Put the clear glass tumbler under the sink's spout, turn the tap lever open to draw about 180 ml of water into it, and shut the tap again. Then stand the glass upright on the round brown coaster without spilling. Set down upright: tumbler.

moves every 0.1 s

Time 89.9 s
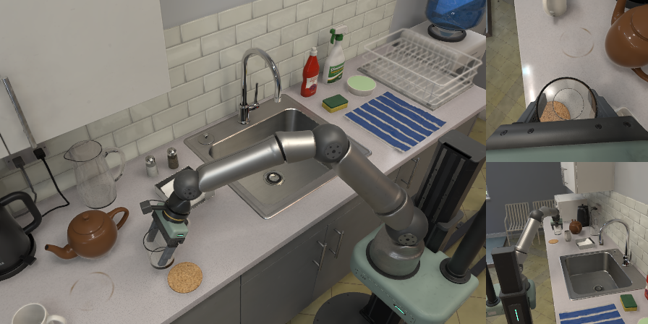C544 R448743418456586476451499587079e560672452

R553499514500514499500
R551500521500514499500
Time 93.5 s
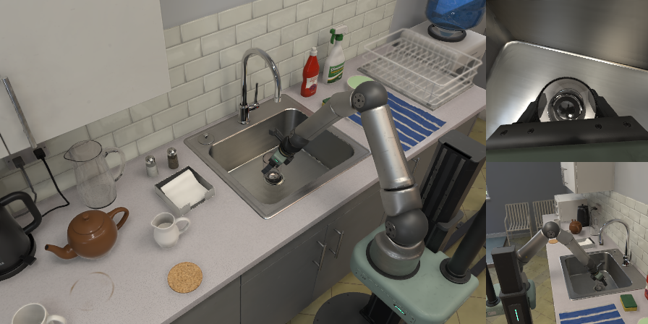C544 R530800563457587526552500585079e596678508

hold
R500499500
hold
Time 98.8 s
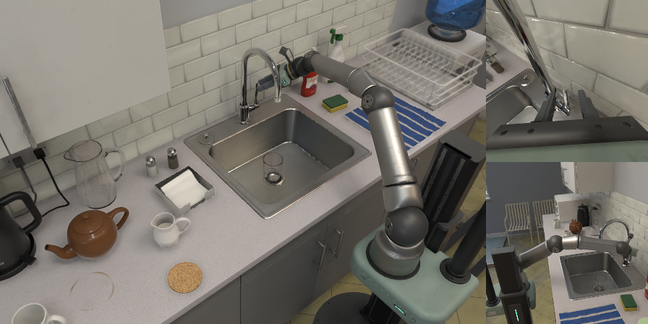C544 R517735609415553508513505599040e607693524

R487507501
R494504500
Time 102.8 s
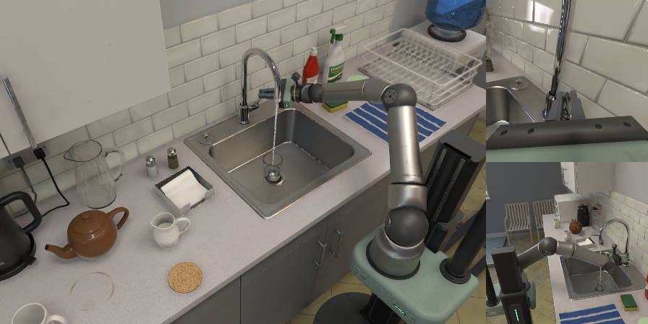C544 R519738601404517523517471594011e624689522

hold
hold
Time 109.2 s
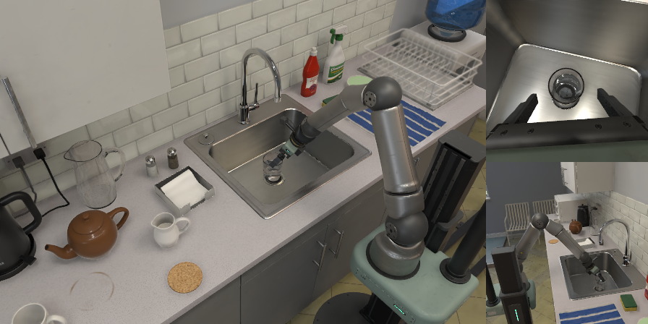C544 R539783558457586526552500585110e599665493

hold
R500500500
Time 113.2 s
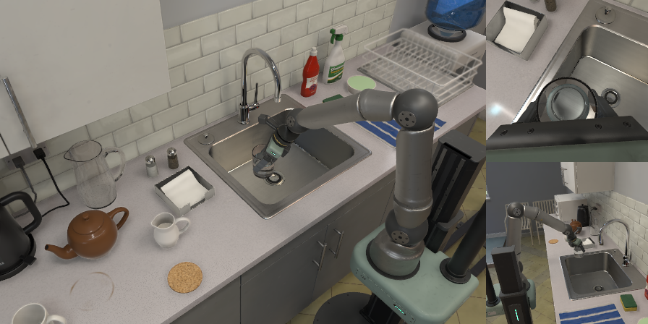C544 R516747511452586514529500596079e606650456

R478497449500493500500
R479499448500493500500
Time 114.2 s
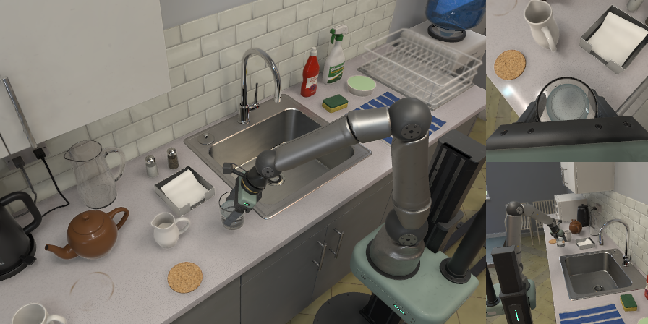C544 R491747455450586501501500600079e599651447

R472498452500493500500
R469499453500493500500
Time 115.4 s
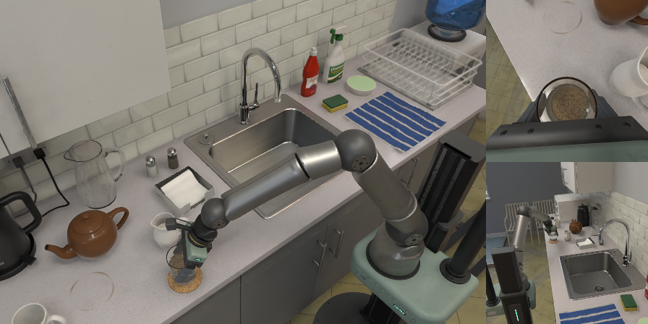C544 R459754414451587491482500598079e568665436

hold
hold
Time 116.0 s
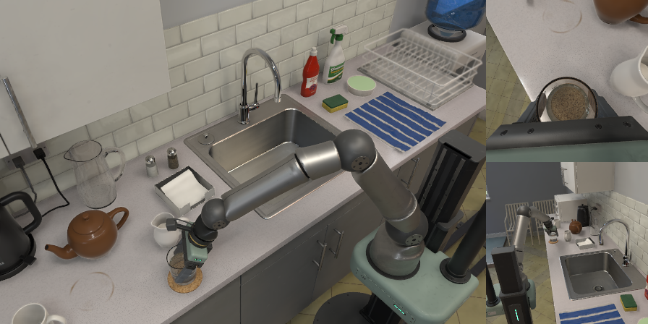C544 R459755414451587491482500598079e568665436

R502504500
R502503501
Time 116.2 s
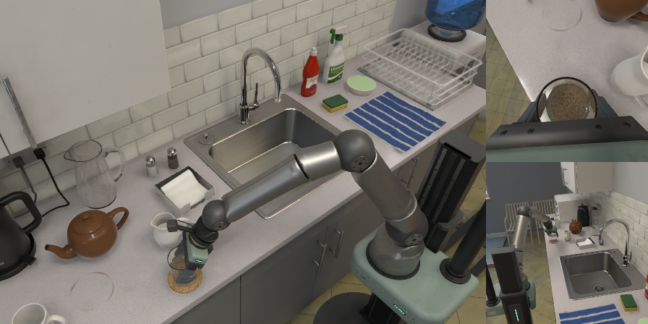C544 R459756414451587491482500598079e568665436

R502503501
R502503501
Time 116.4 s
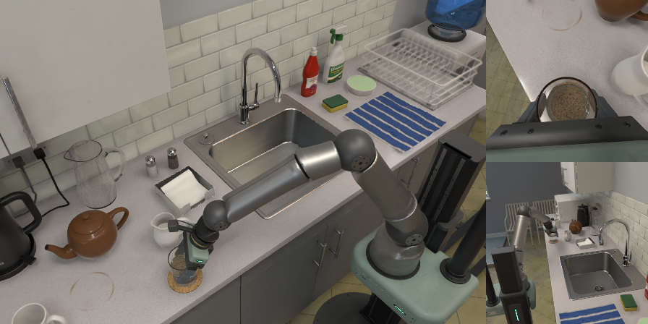C544 R460757415451586491482500598079e568665436

R500499500500500500500
hold
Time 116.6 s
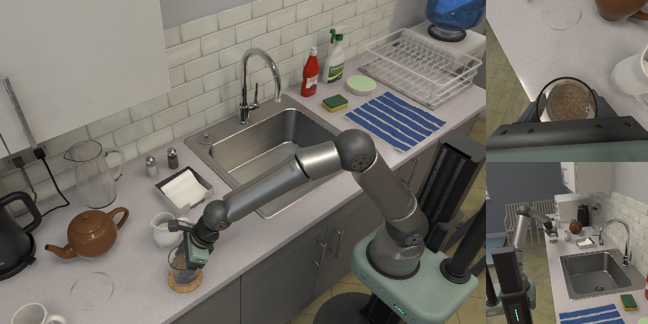C544 R460757415451586491482500598079e568665436

hold
hold
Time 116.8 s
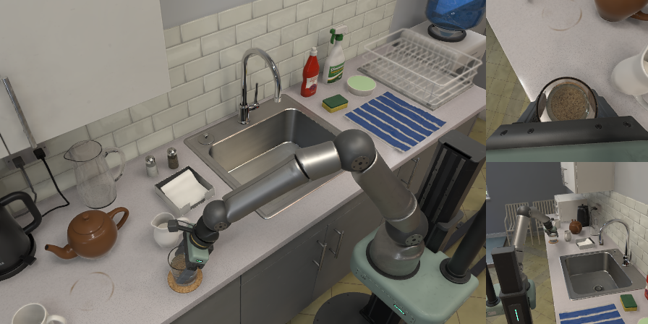C544 R460757415451586491482500598079e568665436

hold
hold
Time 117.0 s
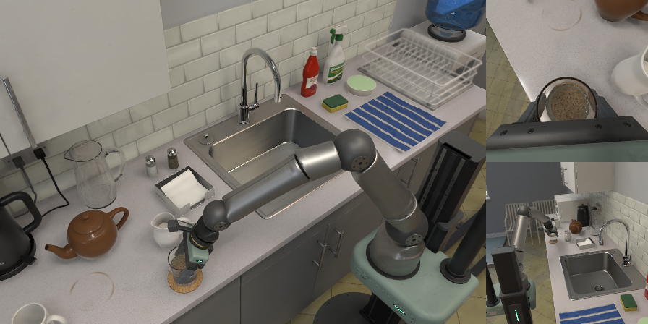C544 R460757415451586491482500598079e568665436

R500499500500500500531
R500500500
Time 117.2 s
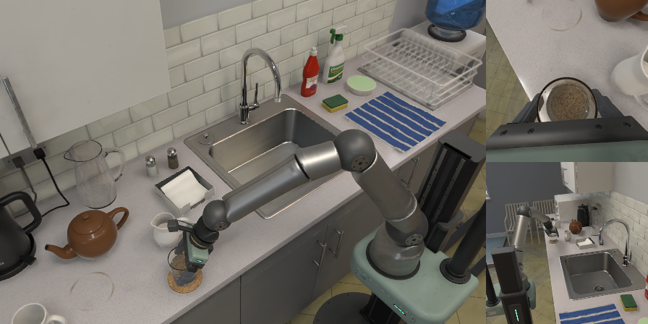C544 R459756415450586491482500598105e568665436

hold
hold
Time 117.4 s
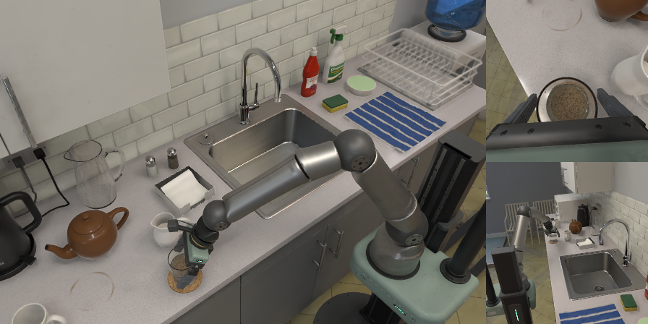C544 R459757415451586491482500598110e568665436

hold
hold
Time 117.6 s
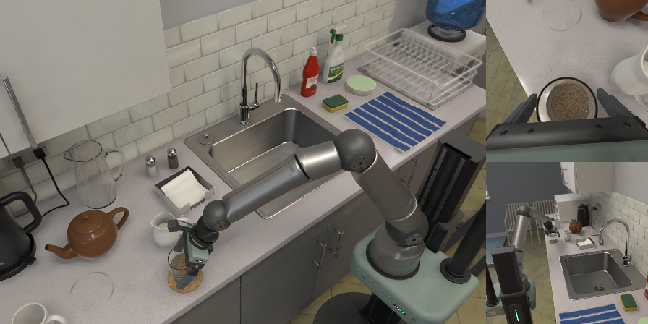C544 R459757415451586491482500598110e568665436

hold
R502497500
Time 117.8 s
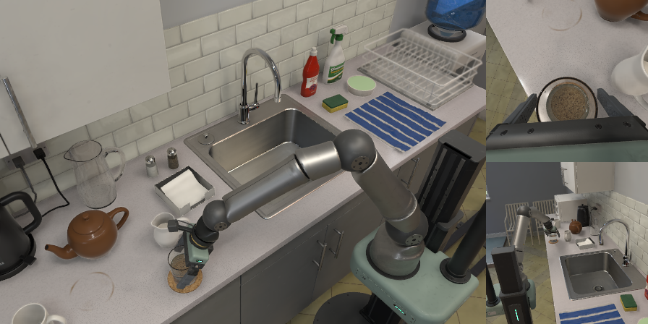C544 R460757415451586491482500598110e568665436

R504492501
R508482501
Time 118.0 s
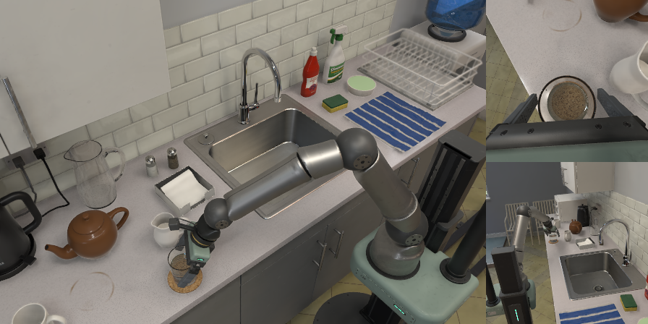C544 R461754415451586491482500598110e569664436

R512472502
R517463503
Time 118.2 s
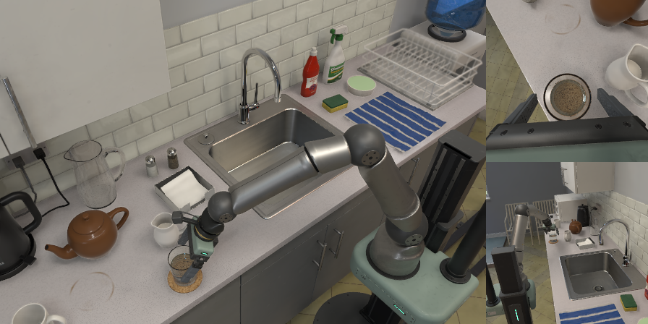C544 R464747415450586491482500598110e573662437

R520457504
R520457504
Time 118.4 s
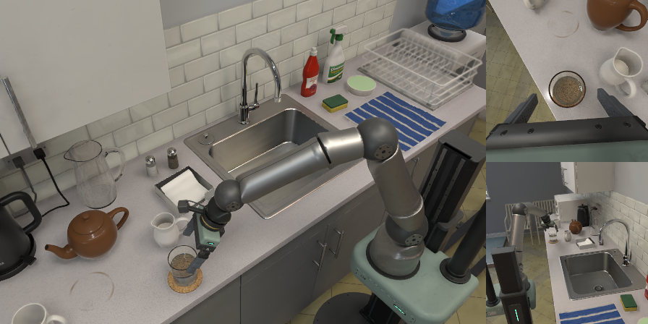C544 R468737416450586491482500598110e580658438

R518461503
R513471502
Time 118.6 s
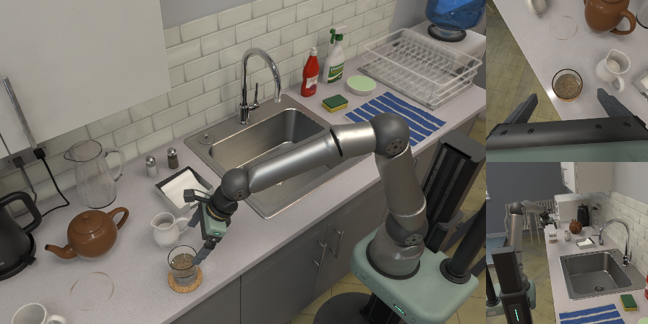C544 R472729417450586491482500598110e586655439

R508481501
R504490501
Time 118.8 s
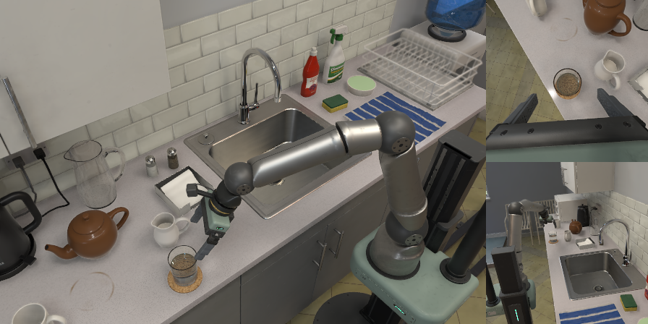C544 R474726417451586491482500598110e589654439

hold
hold
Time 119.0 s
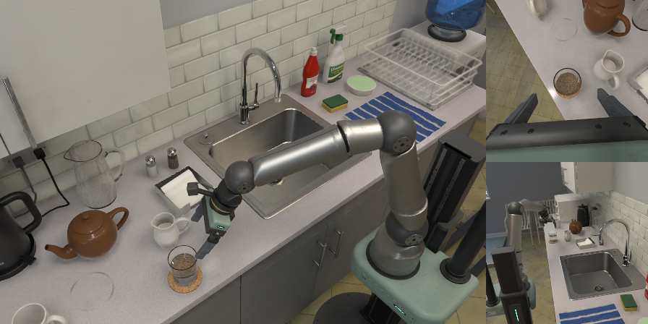C544 R474726417451586491482500598110e589654439

hold
hold
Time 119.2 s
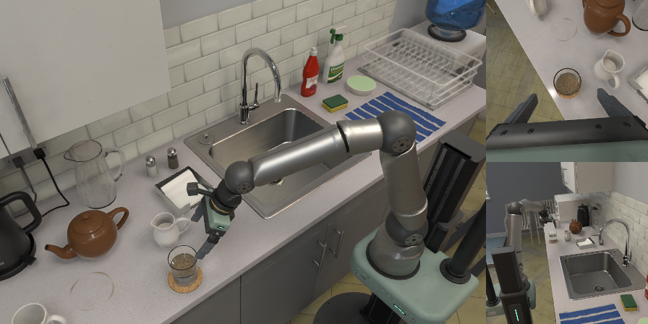C544 R474726417451586491482500598110e589654439

hold
hold
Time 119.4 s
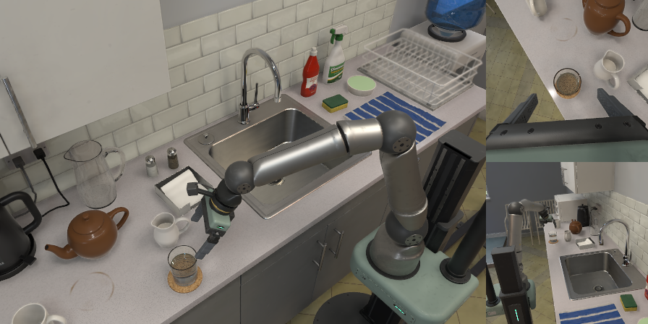C544 R474726417451586491482500598110e589654439

hold
hold
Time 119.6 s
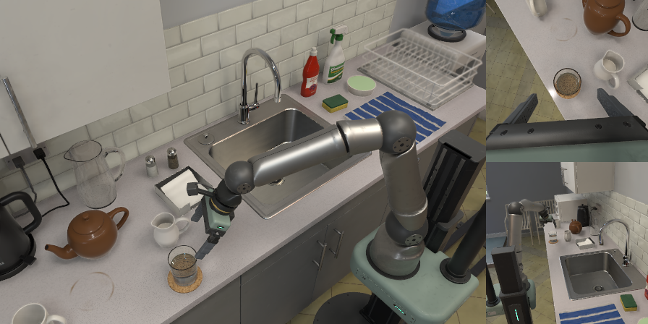C544 R474726417451586491482500598110e589654439

hold
hold
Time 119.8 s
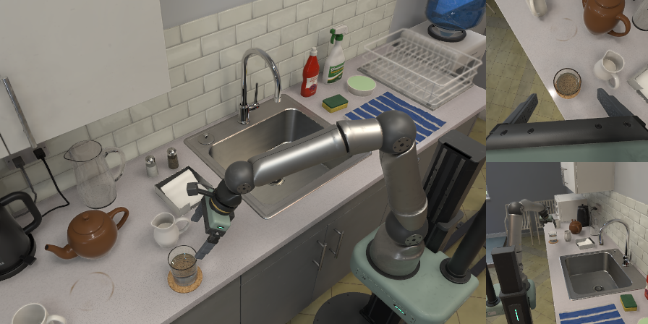C544 R474726417451586491482500598110e589654439

hold
hold
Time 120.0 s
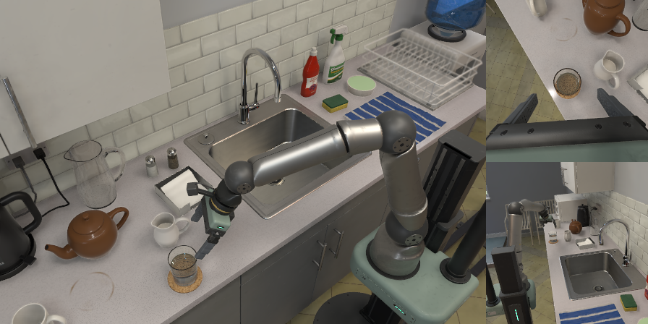C544 R474726417451586491482500598110e589654439

hold
hold
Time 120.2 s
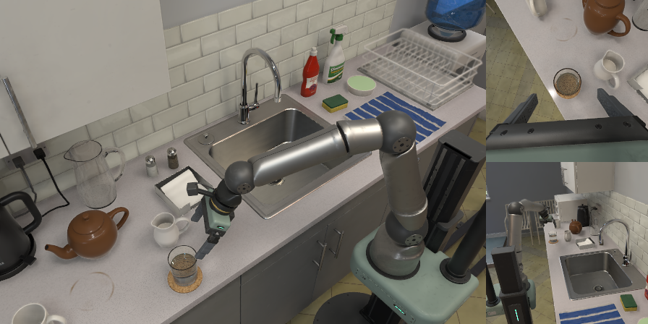C544 R474726417451586491482500598110e589654439

hold
hold
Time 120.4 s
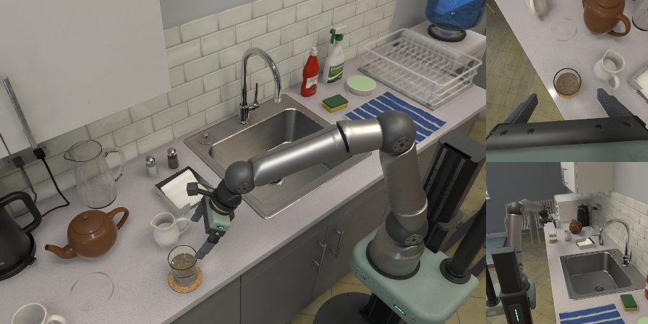C544 R474726417451586491482500598110e589654439

done
